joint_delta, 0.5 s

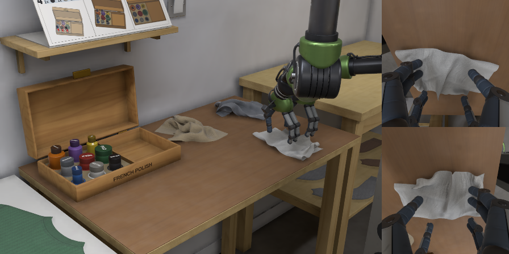R joints -21 -20 98 -17 -41 -144, 369 -119 872, -1 11 -99, -100 7 2, 87, tips 0 -53 145, 12 52 147, -12 51 146. L joints -45 -8 88 -27 -50 -126, 370 -30 873, -3 -10 -99, 100 -8 -3, 88, tips 0 54 145, 12 -51 146, -12 -52 147. Torso joints 826. Base. Camera -589 1169 1527, 71 -59 -39, -64 -77 1

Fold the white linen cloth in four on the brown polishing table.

R501517449494527511489t500509500i500494500m500492500 L509517445490538512487t500490500i500507500m500507500 B500500500
